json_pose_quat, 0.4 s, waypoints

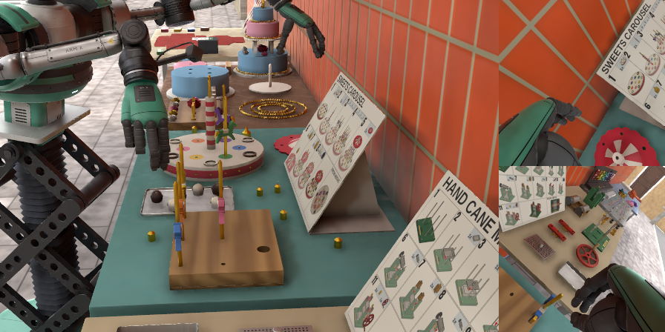R 506 -479 206, 1 1 -100, 43 -90 0, 4, tips 15 37 125, 23 56 126, 6 56 125, -10 40 66, -22 39 60. L 656 297 260, -1 0 -100, -98 20 1, 96, tips 15 12 123, 21 -106 124, 4 -106 125, -13 -107 122, -28 -104 102. Base. Camera 858 -1389 573, -19 91 -37, 98 20 -1
{"right": {"position": [0.506, -0.479, 0.206], "rotation": [0.002, -0.975, -0.221, -0.004], "gripper": 0.004, "thumb": [0.015, 0.037, 0.125], "index": [0.023, 0.056, 0.126], "middle": [0.006, 0.056, 0.125], "ring": [-0.010, 0.040, 0.066], "little": [-0.022, 0.039, 0.060]}, "left": {"position": [0.656, 0.297, 0.260], "rotation": [0.002, 0.632, -0.775, -0.002], "gripper": 0.096, "thumb": [0.015, 0.012, 0.123], "index": [0.021, -0.106, 0.124], "middle": [0.004, -0.106, 0.125], "ring": [-0.013, -0.107, 0.122], "little": [-0.028, -0.104, 0.102]}, "base": [0.000, 0.000, 0.000]}

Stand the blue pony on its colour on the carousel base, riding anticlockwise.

{"right": {"position": [0.506, -0.495, 0.205], "rotation": [-0.001, -0.985, -0.173, -0.002], "thumb": [0.015, 0.037, 0.124], "index": [0.024, 0.056, 0.126], "middle": [0.006, 0.057, 0.125], "little": [-0.021, 0.039, 0.060]}, "left": {"position": [0.656, 0.298, 0.260], "rotation": [0.001, 0.633, -0.774, -0.006]}, "base": [0.000, 0.000, -0.001]}
